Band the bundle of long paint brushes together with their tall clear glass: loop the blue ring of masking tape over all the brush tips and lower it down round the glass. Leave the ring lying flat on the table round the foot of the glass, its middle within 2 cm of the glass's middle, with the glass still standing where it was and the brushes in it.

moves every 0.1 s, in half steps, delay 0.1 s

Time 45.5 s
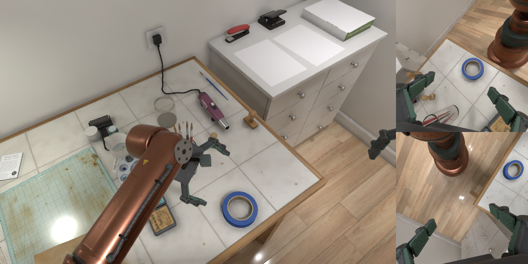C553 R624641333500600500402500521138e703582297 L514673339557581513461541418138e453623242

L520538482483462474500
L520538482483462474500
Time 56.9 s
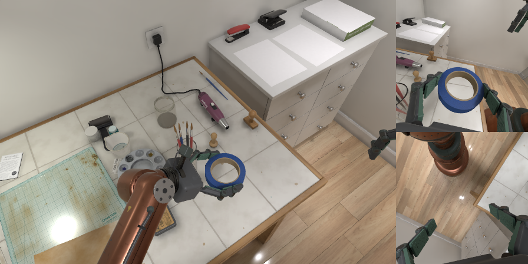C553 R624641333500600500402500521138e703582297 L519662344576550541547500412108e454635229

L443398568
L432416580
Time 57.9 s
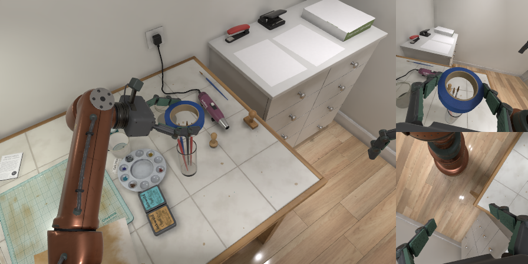C553 R624641333500600500402500520138e703582297 L491645376577550540547499412108e457624262

hold
hold
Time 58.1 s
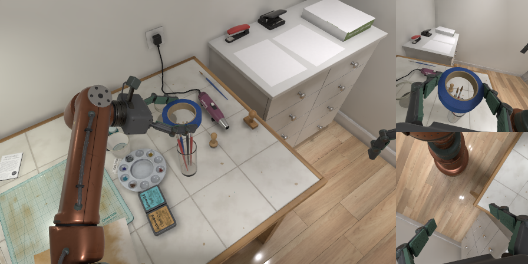C553 R624641333500600500402500520138e703582297 L490645377576550541547500412108e457624263

hold
hold
L502514500
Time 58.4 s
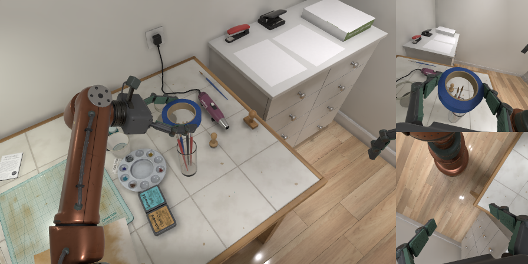C553 R624641333500600500402500521138e703582297 L490645377576550541547500412108e457624263

L502530500
L500544500
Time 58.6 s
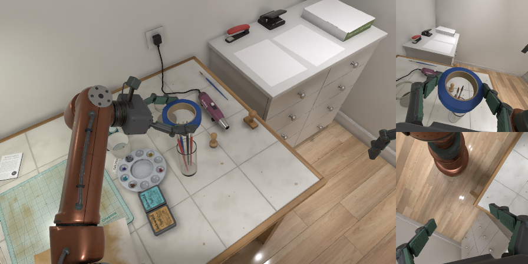C553 R624641333500600500402500521138e703582297 L491647377576550541547500412108e457625263

L500552498
L503560488
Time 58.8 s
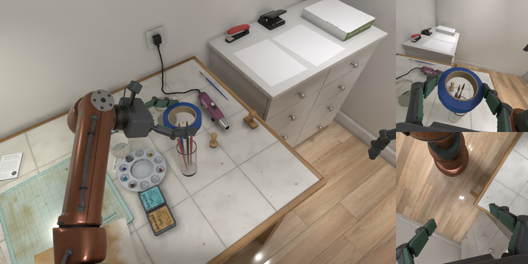C553 R624641333500600500402500521138e703582297 L490651377576550541547500412108e457627262

L506568481
L507572475e496528471
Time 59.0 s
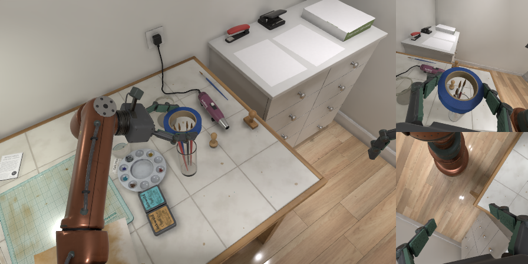C553 R624641333500600500402500521138e703582297 L491657376576550541547500412108e457630261

L507570475
L507562477
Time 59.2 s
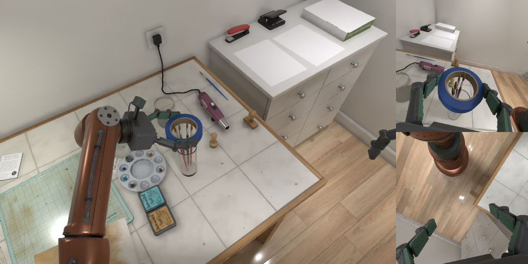C553 R624641333500600500402500520138e703582297 L491663374576550541547500412108e457632258

L506552481
L505544487
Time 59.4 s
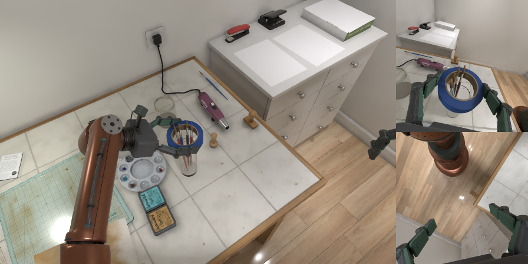C553 R624641333500600500402500521138e703582297 L492668372576550541547500412108e457634257

L504542493
L501540496
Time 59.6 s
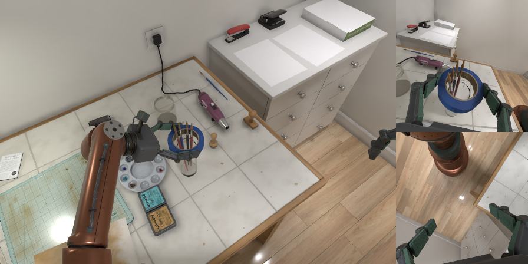C553 R624641333500600500402500521138e703582297 L492671371576550541547500412108e457636256

L500540498
L500546498
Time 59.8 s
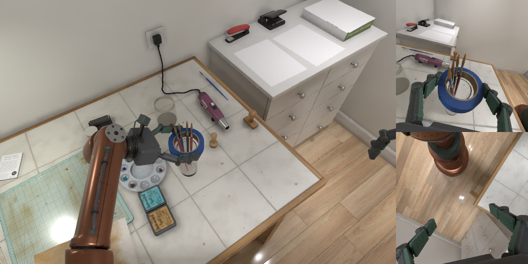C553 R624641333500600500402500521138e703582297 L492675371576550541547500412108e458638256

L502556500
L502570500
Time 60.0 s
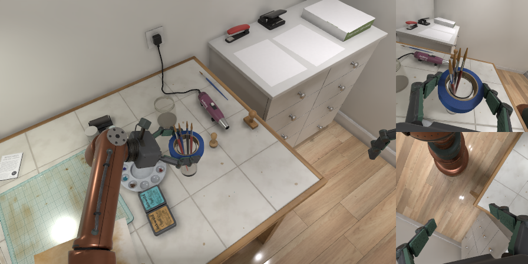C553 R624641333500600500402500521138e703582297 L492679371576550541547500412108e458640256

L500582500
L500590500
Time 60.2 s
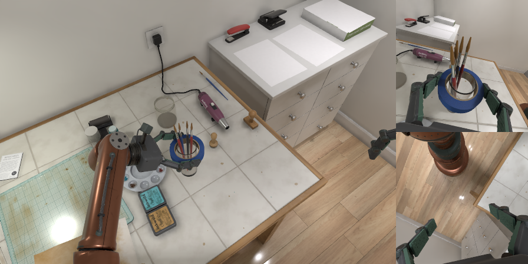C553 R624641333500600500402500521138e703582297 L492685371577550541547500412108e460644257

L500594498
L500592498
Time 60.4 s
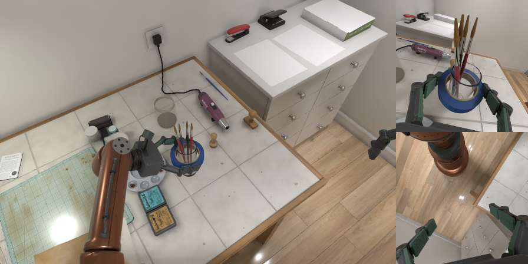C553 R624641333500600500402500520138e703582297 L492693371577550541547500412108e461648258

L500588498
L500576498
